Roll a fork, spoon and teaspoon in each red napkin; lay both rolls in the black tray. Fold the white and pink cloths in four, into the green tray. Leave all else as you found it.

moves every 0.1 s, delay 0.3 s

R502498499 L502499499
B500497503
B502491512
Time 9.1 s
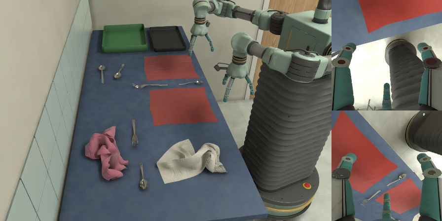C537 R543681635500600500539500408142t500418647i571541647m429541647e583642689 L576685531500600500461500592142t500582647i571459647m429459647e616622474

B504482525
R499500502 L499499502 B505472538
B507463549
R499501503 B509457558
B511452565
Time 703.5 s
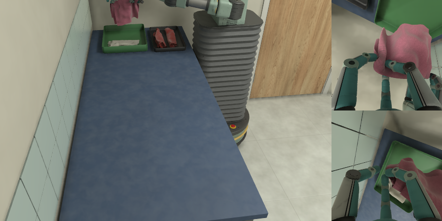C537 R404655767459591500591541497011t500475646i508500642m492500642e495615785 L441655771479576562451546426017t500504644i529483647m491491643e509626691

hold
hold
hold
hold
hold
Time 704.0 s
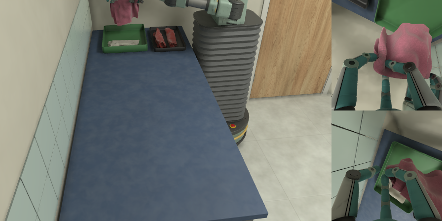C537 R404655767459591500591541498011t500475646i508500642m492500642e495615786 L441655771479576562451547426017t500504644i529483647m491491643e509626693

hold
hold
hold
hold
hold
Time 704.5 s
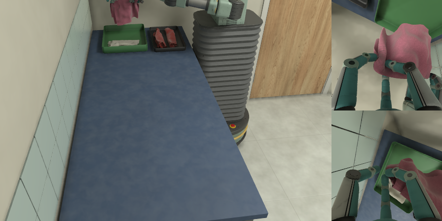C537 R404655768459591500591541497011t500475646i508500642m492500642e495615786 L441655771479576562451546426017t500504644i529483647m491491643e509626693

hold
hold
hold
hold
hold
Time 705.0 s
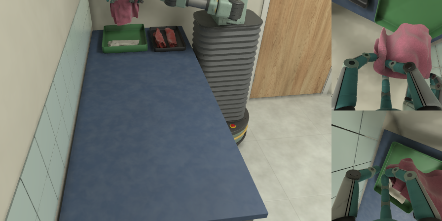C537 R404655768459591500591541498011t500475646i508500642m492500642e495615786 L441655771479576562451546426017t500504644i529483647m491491643e509626693

R504501502499502500500 L502501499500501501500
R503504505499503500500 L501504500500502502500
R503507508498504500500 L501507501499502502500
R503509509498505500500 L500508502499502503500
R503511511498505500500 L500509502499503503500
R502512511498506500500 L500511502499503504500
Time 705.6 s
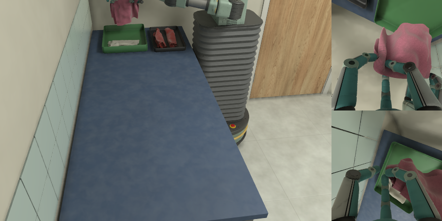C537 R403656768459591500591541495011t500475646i508500642m492500642e495616787 L441656771479576562450546427017t500504644i529483647m491491643e509626693

R502514511497506500500 L499513502499503503500
R502515511497506501500 L499515502499503503500
R502517511498505501500 L500517502500502503500
R501517510498505500500 L501517502500502502500
R501517508498505500500 L501517500500501502500
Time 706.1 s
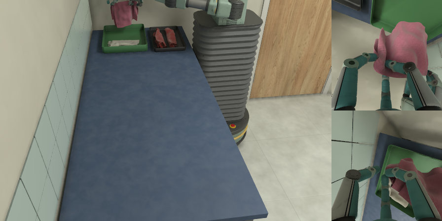C537 R403661773459591500590540486011t500475646i508500642m492500642e495619792 L439661773478576562445542428017t500504644i529483647m491491643e509629696

R501515506498504500500 L501516500500501501500
R502515505499503500500 L501514499501501501500
R502513504499502500500 L502513500
R503511503 L502511499
R503509502499501500500 L503509499
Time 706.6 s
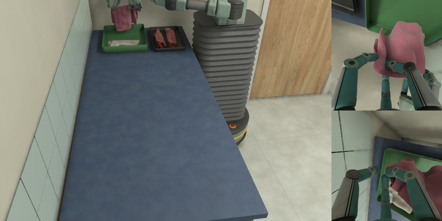C537 R402670778459591500589540478011t500475646i508500642m492500642e494624797 L438670774477575562441540430017t500504644i529483647m491491643e509634698

R503505500500501500500 L503505499
hold
hold
hold
hold
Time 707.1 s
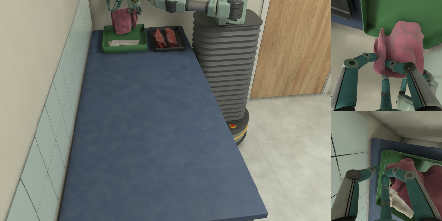C537 R401676780459591500589539475011t500475646i508500642m492500642e494627799 L437675775478575563441541431017t500504644i529483647m491491643e509637699

hold
R504498499 L504498498
R505498499
hold
hold
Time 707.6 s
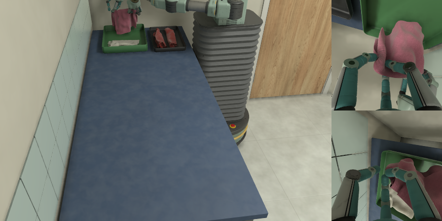C537 R401676780459591500588539475011t500475646i508500642m492500642e494627798 L437675775478575563441541431017t500504644i529483647m491491643e509637699

R504498500
L504498498
hold
hold
hold
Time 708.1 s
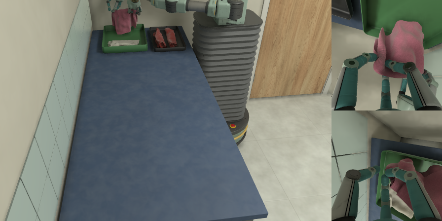C537 R402676780459591500588539475011t500475646i508500642m492500642e494627799 L437675775478575563441541431017t500504644i529483647m491491643e509637699

hold
R503501496 L505500495
R503503492500499501500 L505503493499499500500
R503505489 L505505490498499499500
R503505488501498500500 L505505489497499499500
R503505487501498500500 L505505488497499499500
R504505484502497500500 L506505488497499499500
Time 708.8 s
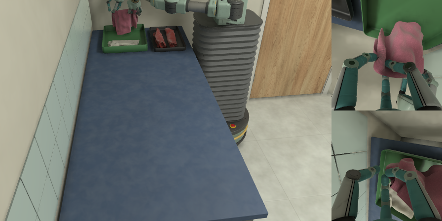C537 R402676778459591500588540475011t500475646i508500642m492500642e494627799 L437676774478575562441540430017t500504644i529483647m491491643e509638697

R504504481502497500500 L505504486497498498500
R505503479503496500500 L505503485497498497500
R505503478503495500500 L505502484
R505503477504495501500 L505502483498499497500
R505503477503495501500 L505503484498498498500
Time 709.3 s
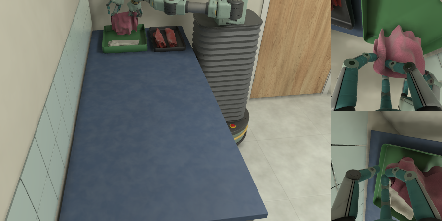C537 R402679771459591500589540480011t500475646i508500642m492500642e494629796 L438679769478579558444538427017t500504644i529483647m491491643e508639692

R505503478502496500500 L504504484498498498500
R505504480502496500500 L505504485498498499500
R504504482502497500500 L504504486498499499500
R504503484502497500500 L504503487499499499500
R504503486501498500500 L504503489499499499500
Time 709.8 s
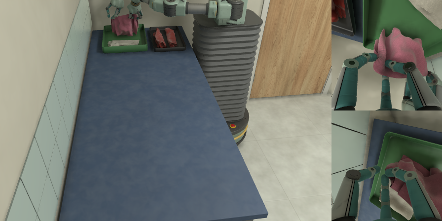C537 R403682762459591501590541488011t500475646i508500642m492500642e493629790 L439681762480581554447538424017t500504644i529483647m491491643e507639686

R505503488501498500500 L503503490
R504502490 L503502492499499499500
R504500494 L503501494
R503499497500499500500
hold
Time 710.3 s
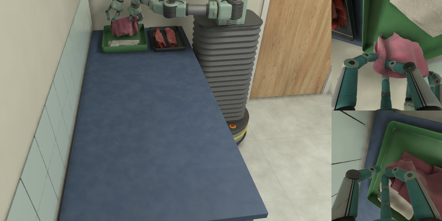C537 R404684755459591502591541493011t500475646i508500642m492500642e492631785 L440684757480583553449537422017t500504644i529483647m491491643e506640681

hold
hold
hold
hold
L501498499
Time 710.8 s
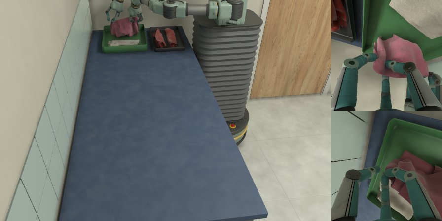C537 R404684754459591501591541494011t500475646i508500642m492500642e492631783 L440684756480583552450537422017t500504644i529483647m491491643e506640680

hold
hold
L502499499
hold
L502499499
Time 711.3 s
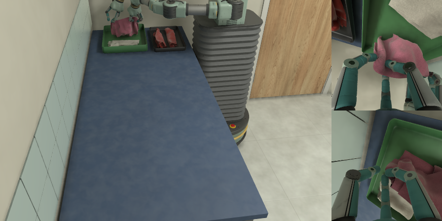C537 R404684754459591501591541494011t500475646i508500642m492500642e492631783 L440684756480583552449537422017t500504644i529483647m491491643e506640681

hold
L502498500
R503498503500501501500 L502498502
R502498507 L501497504501501499500
R502498511499502500500 L501497507
R501498513499502500500 L500497509501502499500
R501497516499503500500 L500498511502502499500
R501497517499503500500 L500498512502503499500
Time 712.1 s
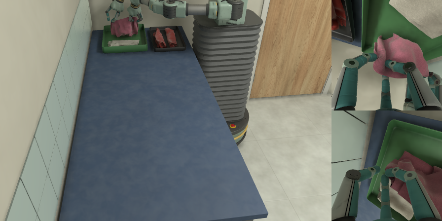C537 R403684755459591502591541493011t500475646i508500642m492500642e492631785 L439684757481583552449537422017t500504644i529483647m491491643e506640682

R501497519498504500500 L500498513503502500500
R501498520498504500500 L500498513503502500500
R501498520497504500500 L501498513504502500500
R501499519497504500500 L502498512504502501500
R501498518497504500500 L504499510504502501500e510498531
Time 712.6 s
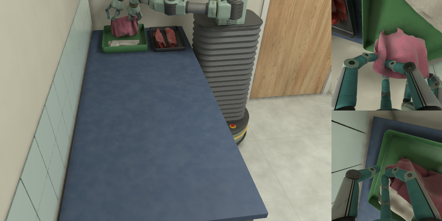C537 R402684762459591502591541488011t500475646i508500642m492500642e493631789 L438684763484582555447540425017t500504644i529483647m491491643e508639693

R502498514498504500500 L504499507504501502500e508499525
R502498512498503501500 L505499506504501502500e506501516
R502499510 L505498503503500502500e501503504
R502498506499501500500 L505498501502500501500e500503501
R503498502
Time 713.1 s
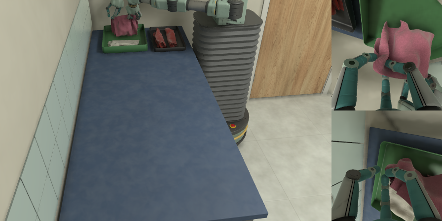C537 R402684771459591500590540481011t500475646i508500642m492500642e493631794 L437684769486578561445545430017t500504644i529483647m491491643e512638706

hold
L506498497
hold
hold
hold
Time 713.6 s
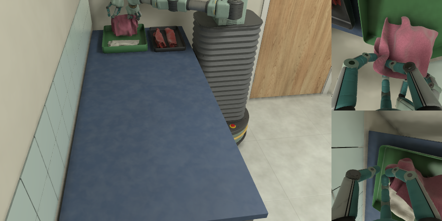C537 R401684774459591499589540478011t500475646i508500642m492500642e493632796 L436684771485576563444546431017t500504644i529483647m491491643e512638708

hold
hold
hold
hold
L506499497500500500500
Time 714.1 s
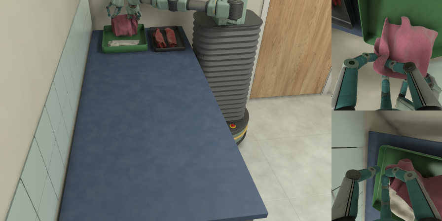C537 R401684774459591500589540478011t500475646i508500642m492500642e493631796 L436684771485576563444546431017t500504644i529483647m491491643e512638708

hold
hold
L506498497
hold
hold
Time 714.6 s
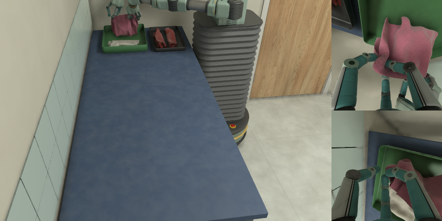C537 R401684774459591500589540478011t500475646i508500642m492500642e493631796 L437684771485576563444546431017t500504644i529483647m491491643e512638708

L506496497
R503498499 L506493497
L506490497501500500500
R504498498 L506487497
L505487497502500500500
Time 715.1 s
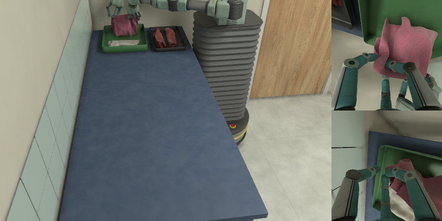C537 R401684774459591500589540478011t500475646i508500642m492500642e493632796 L437683770485576563444546431017t500504644i529483647m491491643e512638708

L505488498
L506492498
R503498499 L506495498
hold
R503498499
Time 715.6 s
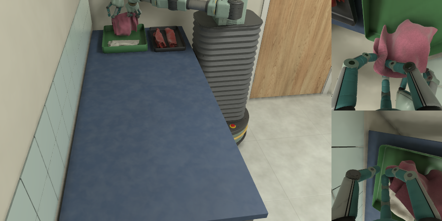C537 R402684774459591500589540478011t500475646i508500642m492500642e493631796 L436679770485575564444547432017t500504644i529483647m491491643e512636707

hold
hold
hold
hold
hold
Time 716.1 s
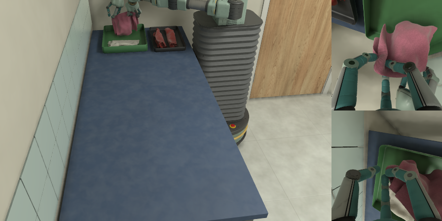C537 R402684774459591500589540478011t500475646i508500642m492500642e493631796 L436678770485575564444547432017t500504644i529483647m491491643e512635707

R503501498501499500500 L506501497
R503504496501498500500 L506504497
R504507494502497500500 L506508496499499500500e499507496
R504508492501497501500 L506510494e496510490
R504509491501498501500 L506511492498499500500e494511484
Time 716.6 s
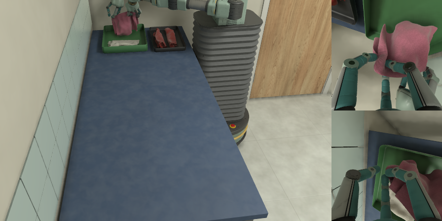C537 R401684774459591500589540479011t500475646i508500642m492500642e493631796 L436678770485575564444547432017t500504644i529483647m491491643e512635707

R503510490 L507512490498500500500
R504510488500499500500 L507512489498500500500
R504510488500498500500 L507512487498500500500
R504508488 L506510488498500500500
R504506489 L506508488498500500500
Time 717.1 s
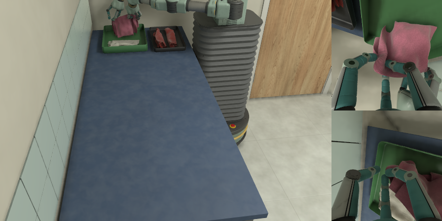C537 R402688771459591500590541482011t500475646i508500642m492500642e493634795 L437683769485577562445546431017t500504644i529483647m491491643e510639702

R504505490499500500500 L505507490498500500500
R504504492 L504505490
R503501494 L504502494499500500500
R503499497
hold
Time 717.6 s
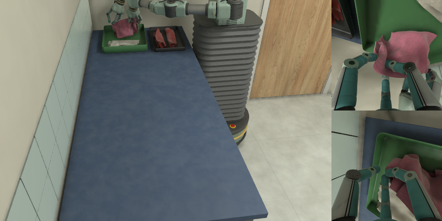C537 R402693766459591499590540484011t500475646i508500642m492500642e493636793 L438689764486579560445544429017t500504644i529483647m491491643e508643693

hold
hold
hold
R503499497 L504499496
R504500494500499500500 L505499493499500500500
R504501491 L505499491
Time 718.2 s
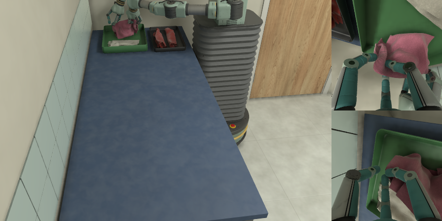C537 R402694764459591498590540483011t500475646i508500642m492500642e493637792 L438690763486580559445543429017t500504644i529483647m491491643e508644692

R504502490500499501500 L504499490499500500500
R504502490499499501500 L504500490499500500500
R504503490 L504502489
R504504489499499501500 L504503489498500499500
R504505487499499501500 L504503488
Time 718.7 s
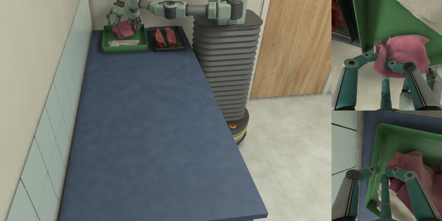C537 R403695761459591498590540485011t500475646i508500642m492500642e492637791 L438690760486580558445542428017t500504644i529483647m491491643e507644689

R504505487499498501500 L504504488499499499500
R504506487 L504505487
R504507486498498500500 L504507487500498499500
R504508486498498500500 L504508487
R503509487498498501500 L504510488500499499500
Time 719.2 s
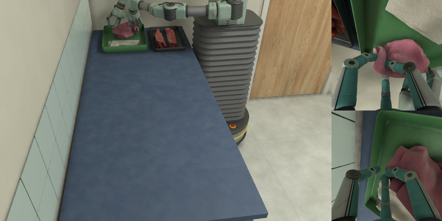C537 R403697756458591495590541486011t500475646i508500642m492500642e492639789 L439692755487582556446541427017t500504644i529483647m491491643e507645685

R503510487498498501500 L503511489501499498500
R503510489498498500500 L503511490501499498500
R503509490498498500500 L503510491501499498500
R503507491499498500500 L503509493500499498500
R504507493499498500500 L503509494500499498500
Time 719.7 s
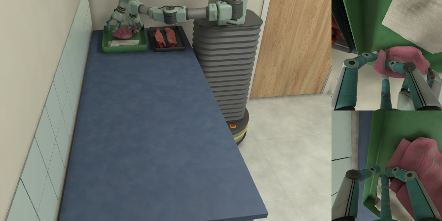C537 R403702750458590491590541487011t500475646i508500642m492500642e492643786 L439697750487582556448543426017t500504644i529483647m491491643e507648679

R503506494 L503508495500499498500
R503505496499499501500 L502508495500498498500
R503504495 L502507496
R503503497500499500500 L503506497500499499500
R503502498500499500500 L503503498
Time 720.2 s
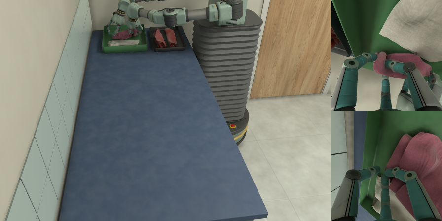C537 R403707746458590488591540489011t500475646i508500642m492500642e492646783 L439702748489582556451545425017t500504644i529483647m491491643e507651679

hold
hold
hold
hold
hold
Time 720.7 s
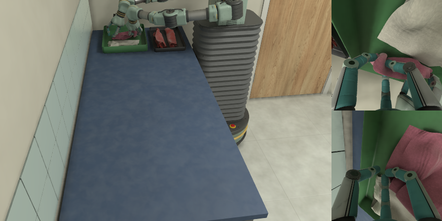C537 R403708745458590487591541490011t500475646i508500642m492500642e492647782 L439705747490582556452546425017t500504644i529483647m491491643e507652679

L502498500
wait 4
R504498500499501500500 L503499497
R504498499499502500500 L503500495
R504499498499503500500 L503501493500501501500
R504500497499503500500 L504501493
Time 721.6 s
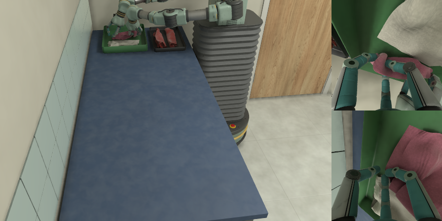C537 R403708745458590487591541490011t500475646i508500642m492500642e492647782 L439705747490582556453546425017t500504644i529483647m491491643e507652680

R504500498499503500500 L504501492500501501500
R504499498499503499500 L503500493
hold
L503499498
hold
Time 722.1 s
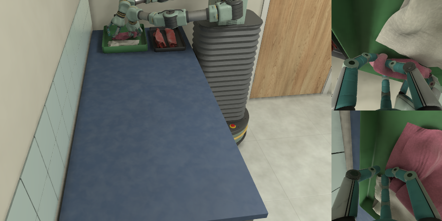C537 R403709745458590487590540485011t500475646i508500642m492500642e493648782 L439706745489582556451545425017t500504644i529483647m491491643e507653677

hold
hold
Lt500525503i494504500m484495504
Lt500533503i496502500m478493504
Lt500531502
Lt500508500m493496501
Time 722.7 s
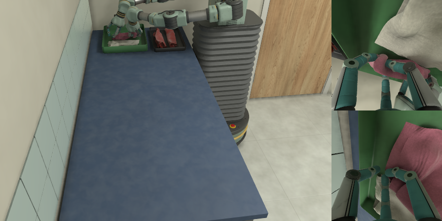C537 R403709745459590488591539484011t500475646i508500642m492500642e493648781 L439706744489582556451545425018t500505644i529483647m491491643e507653676

Lt500496500m501499500
hold
hold
Lm501501500
hold
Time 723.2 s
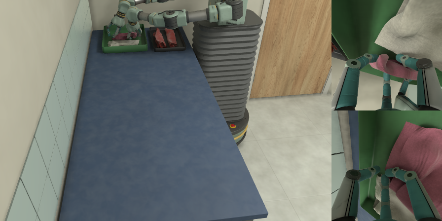C537 R403709744459590488591539484011t500475646i508500642m492500642e493648781 L439706744489582556451545425045t500531646i525485647m473485647e507653676

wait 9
L504494497
L504491495
L504488493
L505486492
L505484491
L506483490500501501500
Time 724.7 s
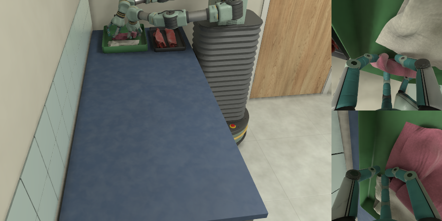C537 R403709745459590488591539484011t500475646i508500642m492500642e493648781 L439704743489582556451545425042t500529646i525485647m474486647e507653675

L506482489499501501500
L507480488498501501500
L507479486497500502500
L507480485496500502500
L507480485496501502500
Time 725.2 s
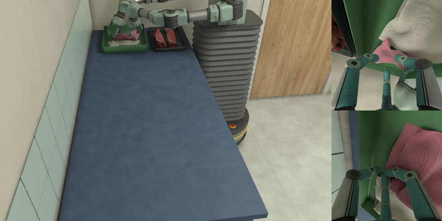C537 R403709744459590488591539484011t500475646i508500642m492500642e493648781 L441698739489582556450544425042t500529646i525485647m474486647e507649668

L507480486496501502500
L507481487496501502500
L507483488496500502500
L506485489496501502500
L505487490497501502500
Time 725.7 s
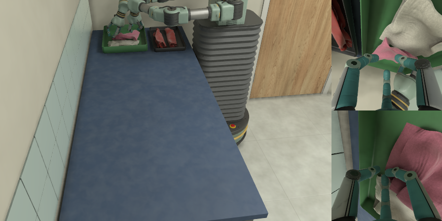C537 R403709744459590488591539484011t500475646i508500642m492500642e493648781 L443689732487585551448538423042t500529646i525485647m475486647e508643661

L505489491497500502500
L504490493498500501500
L503493496
L502496498499500500500
hold
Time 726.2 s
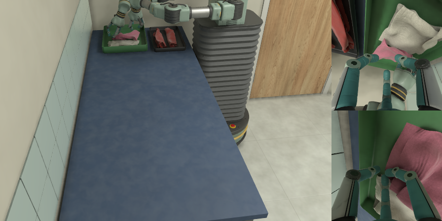C537 R403709744459590488591539484011t500475646i508500642m492500642e493648781 L445683728484587546447532422042t500529646i525485647m475486647e508638656

hold
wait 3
L501499500
hold
hold
hold
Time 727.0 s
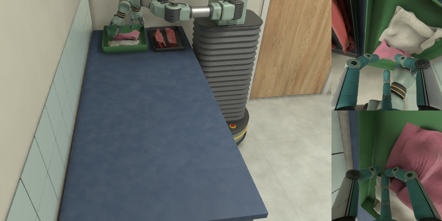C537 R403709744459590488591539484011t500475646i508500642m492500642e493648781 L445682727484588545447531421042t500529646i525485647m475486647e509636655

R504498499t500496500i520517505m480518505
R504498498i524520505m476521505
R504498497i523517504
R504498497i507504501m493504501
R504498497i499498500m501497500
R504498497i496497500m504496500
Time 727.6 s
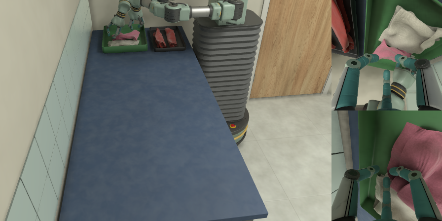C537 R403709744459590488591539484034t500472646i520512646m480512646e493648780 L445682727484588545447531421042t500529646i525485647m475486647e508636655

R504498497i497498500
R504498498
R504498498
R504498498
R504498498
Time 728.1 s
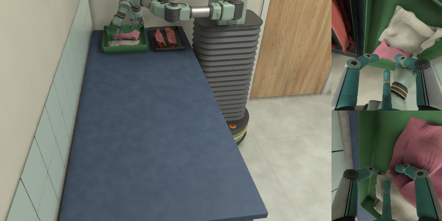C537 R403709742459590488591539484043t500471646i526515647m474515647e493648779 L445682727484588545447531421042t500529646i525485647m475486647e508636655

hold
hold
hold
R504494500 L503497498499501501500
R504490500 L504496495498501501500
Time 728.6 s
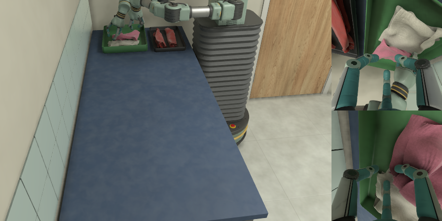C537 R404709742459590488590539484042t500471646i525515647m475515647e493648778 L445682727484588545447531421042t500529646i525485647m475486647e508636655

R503485501 L506494493497502501500
R504483501 L507493491496502500500
R504481501 L508493490496502500500
R505479503500501500500 L508492489495502500500
R506478505501502499500 L509491488495503501500
R507476507501502498500 L510491487494503501500
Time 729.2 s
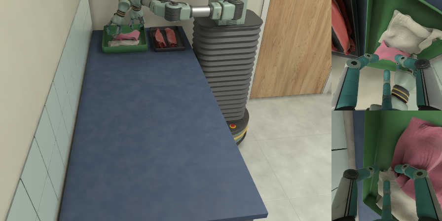C537 R404705741459590488591539484042t500471646i525515647m475515647e492645779 L446681725484589542445528421042t500529646i525485647m475486647e509634654

R508476509502503497500 L510492485494503500500
R508476510502503497500 L510492485493503500500
R508477509502503497500 L510494485494502500500
R508479509502503497500 L510495485494502500500
R507482508502503497500 L508495487495502500500
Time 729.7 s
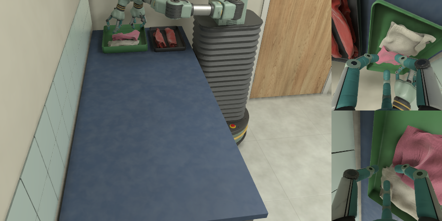C537 R405696744460591490591538482042t500471646i525515647m475515647e492639782 L449678719485592535441521422042t500529646i525485647m475486647e510629650

R507484507501502497500 L508495489495502500500
R506486506501502497500 L507496490496501500500
R506488505501502498500 L506497492497501500500
R505491503 L504498495
L502498498499500500500
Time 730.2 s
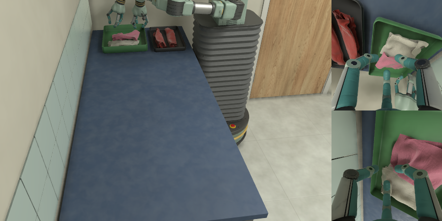C537 R407687748464593494592534479042t500471646i525515647m475515647e492633783 L453676712486595527439514422042t500529646i525485647m475486647e512625647

hold
hold
hold
hold
hold
